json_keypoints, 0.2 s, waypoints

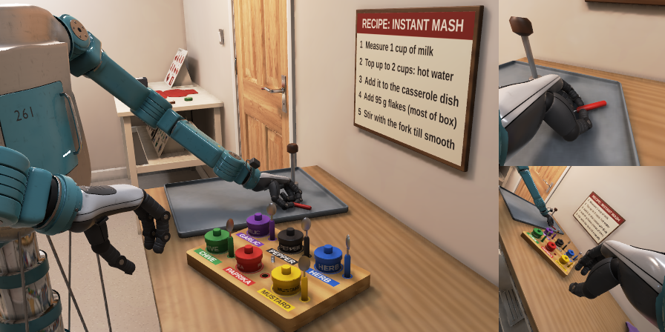R 476 -302 233, 18 30 -94, 47 81 34, 28, tips 15 26 125, 24 68 125, 6 69 125. L 576 413 3, 64 -32 -70, -45 -89 0, 1, tips 18 -35 105, 19 -57 107, 6 -44 66. Base. Camera 762 -817 530, -24 92 -31, 97 23 -5
{"right": {"points": [454.6, -337.2, 345.2, 464.5, -321.0, 224.3, 487.0, -282.3, 240.7], "thumb": [15.1, 25.5, 124.6], "index": [24.3, 67.7, 124.9], "middle": [5.9, 68.8, 125.2]}, "left": {"points": [499.0, 451.2, 86.4, 571.1, 403.5, 2.5, 580.4, 421.9, 2.6], "thumb": [17.6, -35.1, 105.0], "index": [18.6, -56.9, 107.5], "middle": [6.4, -44.4, 65.6]}, "base": [0.0, 0.0, 0.000]}

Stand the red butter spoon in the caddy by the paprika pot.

{"right": {"points": [455.1, -336.9, 345.5, 464.8, -320.9, 224.5, 487.6, -281.7, 241.1], "thumb": [14.9, 25.4, 124.6]}, "left": {"points": [501.2, 450.7, 102.0, 573.5, 403.2, 18.2, 582.6, 421.1, 18.2], "thumb": [18.8, -42.9, 102.1], "index": [19.8, -49.0, 103.4], "middle": [6.4, -44.3, 64.6]}, "base": [-0.1, 0.0, 0.000]}
